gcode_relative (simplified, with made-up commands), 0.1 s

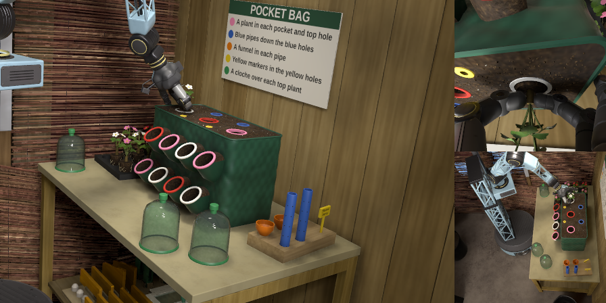R 623 -332 299, 51 -34 -79, 55 83 0, 10, tips 0 -18 158, 30 106 171, 0 15 160, -30 106 171. Camera -953 -1412 682, 84 47 -27, 52 -85 11

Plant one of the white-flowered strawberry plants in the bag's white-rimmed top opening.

G91 G1 X0.0 Y0.0 Z0.0 A0.0 B0.0 C0.0 S15.7
M100 (thumb) 0.0 -2.8 0.1
M100 (index) 0.0 1.4 -1.1
M100 (middle) 0.0 2.8 0.3
M100 (ring) 0.0 1.2 -0.6
